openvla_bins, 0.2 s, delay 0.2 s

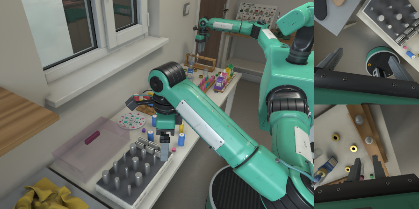R 333 -413 1723, -1 83 55, 73 -37 57, 27. L 21 110 669, -1 83 55, 3 -55 83, 110. Base. Camera 783, 0 -83 -56

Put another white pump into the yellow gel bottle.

126 125 132 128 128 129 63 128 128 128 128 128 128 255 128 128 128
